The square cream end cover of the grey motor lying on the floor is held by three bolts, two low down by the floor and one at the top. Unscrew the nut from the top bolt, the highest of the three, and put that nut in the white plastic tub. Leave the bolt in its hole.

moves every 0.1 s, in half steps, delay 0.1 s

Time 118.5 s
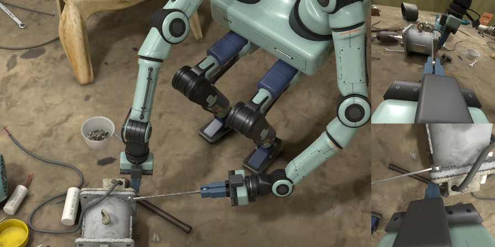C548 R484878523497599485400497498000e506769582 L532864514402519497497499600007e632796539

R516480501
R509448496e455422490
R491454496
R482488498
R481526502
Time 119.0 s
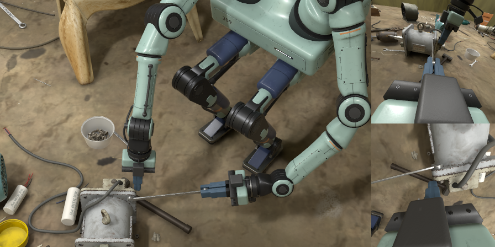C548 R485873523496599485400496498000e502761581 L532864514402519497497499600007e632796539

R489548506
R502542509
R515522507
R516480503
R510448494
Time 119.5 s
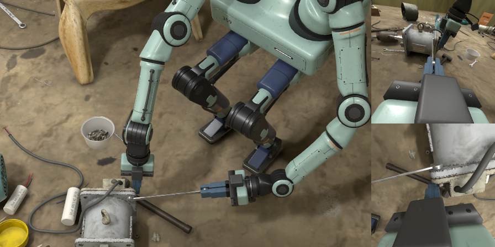C548 R486879524497599485400496498000e505767582 L532864514402519497497499600007e632796539

R491454496
R480488500
R481526502
R489548506
R503542507
